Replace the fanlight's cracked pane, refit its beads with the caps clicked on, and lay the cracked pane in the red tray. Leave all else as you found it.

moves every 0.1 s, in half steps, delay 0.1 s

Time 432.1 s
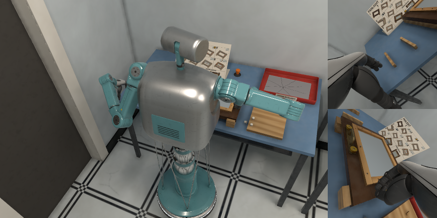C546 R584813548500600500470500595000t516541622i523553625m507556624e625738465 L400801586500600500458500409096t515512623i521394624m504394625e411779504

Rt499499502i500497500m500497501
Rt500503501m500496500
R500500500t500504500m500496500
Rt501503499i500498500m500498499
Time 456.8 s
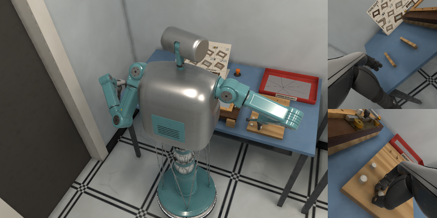C546 R620840528500600500542500591024t515524625i523559628m507566625e620741455 L400801585500600500458500409096t515512623i521394624m504394625e411779504

Ri501505499
Ri500502499
hold
Ri500500499
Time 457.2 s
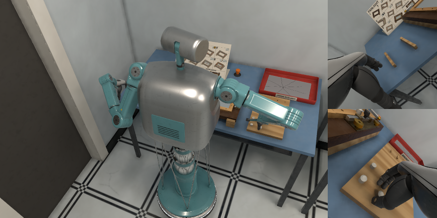C546 R620840528500600500542500591029t515524625i524569626m507569625e620741455 L400801585500600500458500409096t515512623i521394624m504394625e411779504

R502500498
R505500494
R507500493t500506500i500495500m500495500
hold
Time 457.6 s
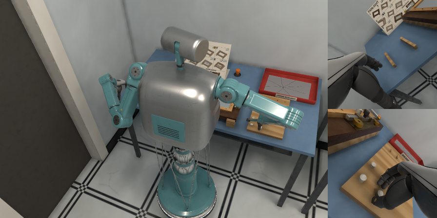C546 R621840527500600500542500591029t515525625i524568625m507569625e620741454 L400801586500600500458500409096t515512623i521394624m504394625e411779504

Rt500506500i500495500m500494500
Rt500505500i500495500m500494500
Rt500505500i500495500m500494500
Rt500506500i500495500m500494500
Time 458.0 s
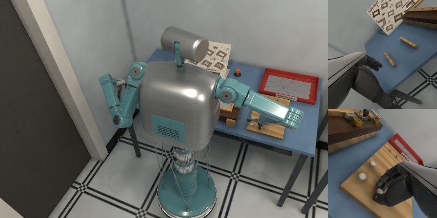C546 R621840526500600500542500591014t515532625i524562625m507561626e620740454 L400801586500600500458500409096t515512623i521394624m504394625e411779504

Rt500501500i500495500m500499500
Rt500500499i500495500
Ri500494500
Rt500503499i500497500m500498499
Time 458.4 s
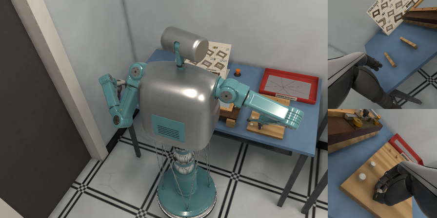C546 R621840527500600500542500591011t515532625i524556626m507560626e620740454 L400801586500600500458500409096t515512623i521394624m504394625e411779504

Rt500508498i499499499m500496498
Rt501512497i499498498m499495498
hold
hold
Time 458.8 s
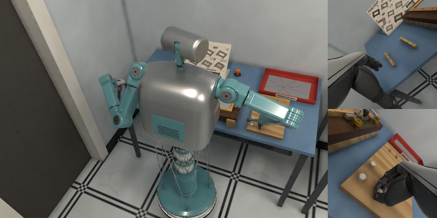C546 R621840527500600500542500591009t515534624i524556625m506560626e620740454 L400801585500600500458500409096t515512623i521394624m504394625e411779504

R500484500i499496499m500494498
R500466500500498500500
R498444500500488500500
R494432501500478500500
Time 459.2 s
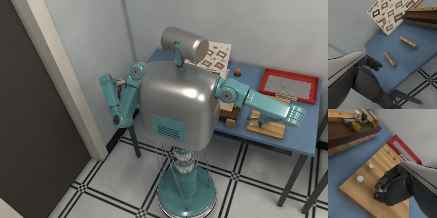C546 R621836527500600500541500591008t516534624i524555625m506560626e621737454 L400801585500600500458500409096t515512623i521394624m504394625e411779504

R479436512500470500500m500493497
R461448524500464500500t500510497
R442462534500462500500t500511497i499496498
R431468541500462500500
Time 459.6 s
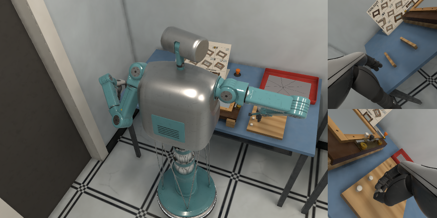C546 R615823530500600500519500598008t516534624i524555625m507560626e624725456 L400801586500600500458500409096t515512623i521394624m504394625e411779504

R427472543500464502500m499492497
R427472543500464502500
R423474544500462500500t500508498i500498499m500494497
R421476546500462500500m500494497
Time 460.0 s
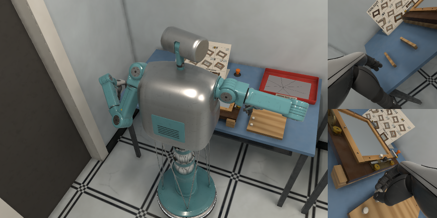C546 R600817539500600500493500600007t516534624i523554625m506560626e624730457 L400801585500600500458500409096t515512623i521394624m504394625e411779504

R423480544500462500500t499508498i500498500
R423484544500462500500
R425488542500462500500
R427490543500462500500
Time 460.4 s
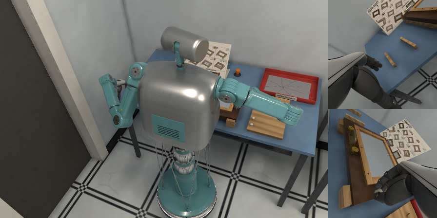C546 R584814548500600500467500594008t515534625i524555625m506560626e623742462 L400801585500600500458500409096t515512623i521394624m504394625e411779504

R427492545500462500500t500509497i499498499
R425496544500462500500
R423498544500464500500t500510497m500493497
R423496546500464500500
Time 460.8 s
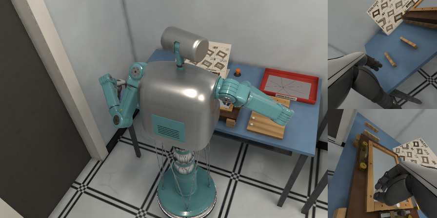C546 R568812557500600500442500582008t515534624i524555625m506560626e619756474 L400801586500600500458500409096t515512623i521394624m504394625e411779504

R423496546500464502500i499497499
R423496546500464500500m499493497
R423496544500464500500
R427500543500462500500
